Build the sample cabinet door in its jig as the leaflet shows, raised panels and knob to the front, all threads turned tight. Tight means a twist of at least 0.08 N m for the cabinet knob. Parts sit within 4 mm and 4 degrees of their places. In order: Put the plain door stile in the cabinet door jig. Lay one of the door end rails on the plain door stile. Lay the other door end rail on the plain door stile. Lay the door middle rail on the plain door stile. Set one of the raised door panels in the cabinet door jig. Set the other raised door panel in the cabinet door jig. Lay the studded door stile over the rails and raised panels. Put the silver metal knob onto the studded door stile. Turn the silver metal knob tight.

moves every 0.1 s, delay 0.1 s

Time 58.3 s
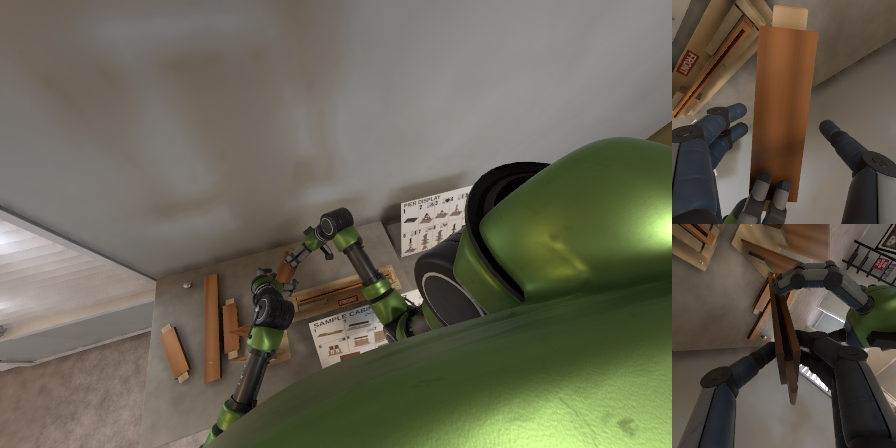C559 R464687321427553457486426434012t500486644i512516646m488516647e547659260 L454696308510585552412483545078t500548646i512452647m488453647e441656189

R501499498501500500500 L479485474499495499500t500501500m500499500
R501500496504498499500 L465491470497491498500
R501500492508494497500 L453499468496486497500
R502501487513490495500 L443509469494482497500t500501500
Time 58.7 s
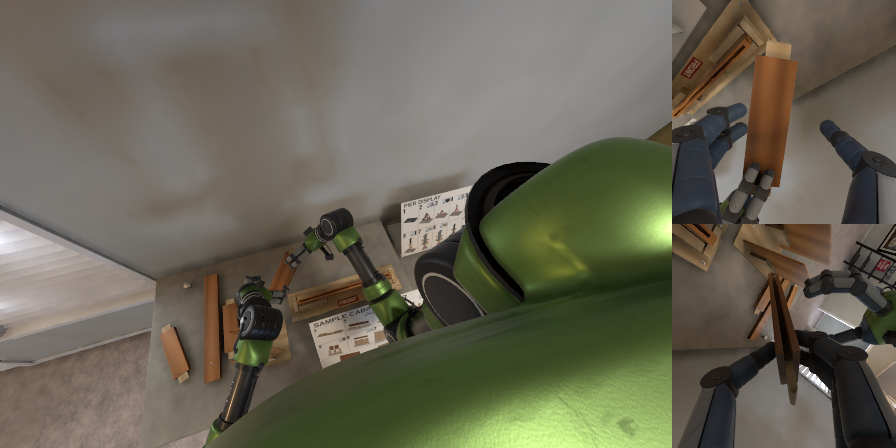C559 R464687320428555458486428432012t500486644i512516646m488516647e547659260 L445692300508586550409486538078t500548646i512452647m488453647e441654182

R503502484518487494500 L437518472494479497500
R504502480523483492500 L435527478493477498500
R505503476527480491500 L434534483493477499500
R506503474529477490500 L435538486493477499500
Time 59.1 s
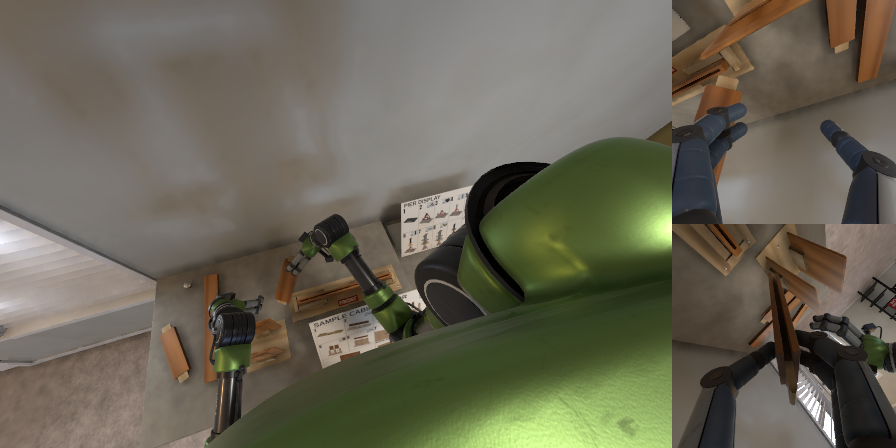C559 R465689314442572462495450413012t500486644i512516646m488516647e552659257 L421700290499590544401492513079t500549646i512452647m488452647e453653179

R507504473530476490500 L434539486493478499500
R507504474528476490500 L435538483494478499500
R506504476526477491500 L435537479494479499500
R505506480521481493500t500529484i500474487m500471485 L436537475495480499500
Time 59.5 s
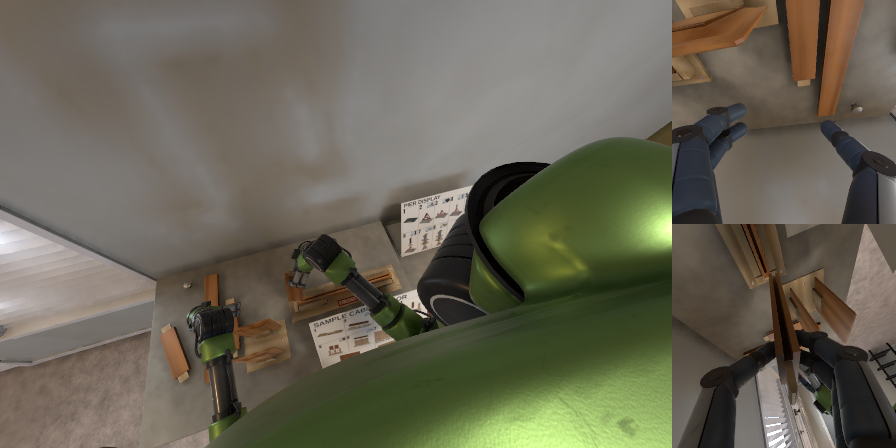C559 R468691305462589476518481403012t500486644i512516646m488515647e561657253 L398714285491593536401495488079t500549646i512452647m488452647e458656190

R504510485516486495500 L437537472495480499500
R503514490509491497500 L438537469495481498500
R502515495505495498500 L439538468495482498500
R501511498 L439538468495483498500
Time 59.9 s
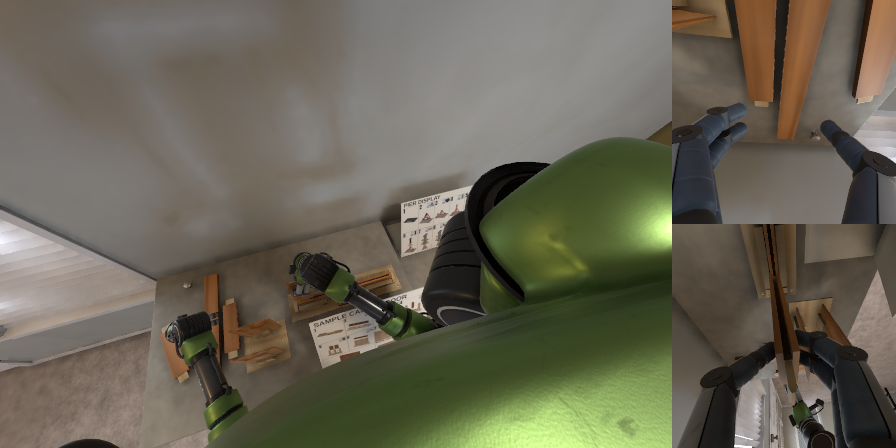C559 R469695301469594485530495405012t500486644i512516646m488515646e567656254 L376727274487595528406497466079t500549646i512452647m488452647e457658202

L441539468495483498500
L443536469496484498500
L447533470497486497500
L454527474498488498500
